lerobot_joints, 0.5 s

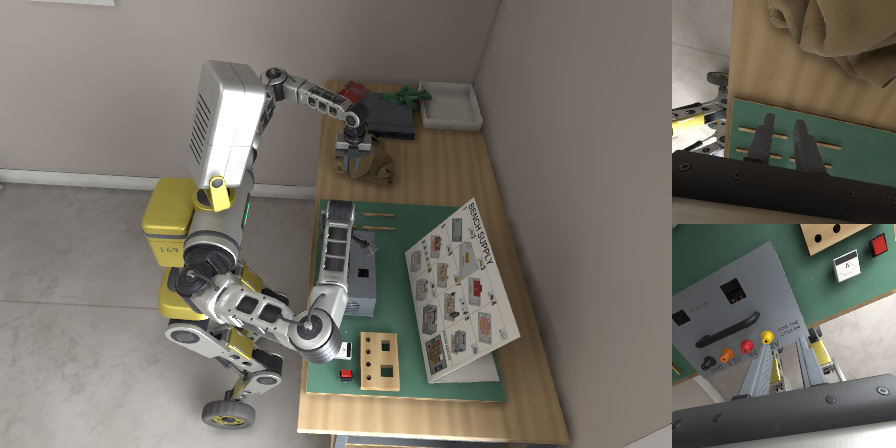R joints 105 31 -86 116 -73 95 -82, 344 -74 1023, 0 0 -100, -21 -98 0, 29. L joints 127 75 -124 109 99 -89 121, 386 375 964, 0 0 -100, 100 0 0, 23. Torso joints 377. Base. Camera 310 -743 1988, 2 64 -76, 100 3 5
{"right_j1.pos": 105.5, "right_j2.pos": 31.1, "right_j3.pos": -86.3, "right_j4.pos": 116.2, "right_j5.pos": -73.0, "right_j6.pos": 94.6, "right_j7.pos": -81.9, "right_grip.pos": 27, "left_j1.pos": 126.5, "left_j2.pos": 75.5, "left_j3.pos": -124.0, "left_j4.pos": 109.2, "left_j5.pos": 98.7, "left_j6.pos": -88.8, "left_j7.pos": 120.8, "left_grip.pos": 21, "t1.pos": 377.1, "forward.pos": 0.0, "left.pos": 0.0, "turn_left.pos": 0.0}

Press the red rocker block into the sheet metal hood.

{"right_j1.pos": 102.9, "right_j2.pos": 55.4, "right_j3.pos": -93.1, "right_j4.pos": 121.0, "right_j5.pos": -80.0, "right_j6.pos": 92.5, "right_j7.pos": -61.1, "right_grip.pos": 31, "left_j1.pos": 126.6, "left_j2.pos": 75.5, "left_j3.pos": -123.9, "left_j4.pos": 109.2, "left_j5.pos": 98.8, "left_j6.pos": -88.9, "left_j7.pos": 120.8, "left_grip.pos": 21, "t1.pos": 376.2, "forward.pos": 0.0, "left.pos": 0.0, "turn_left.pos": 0.0}
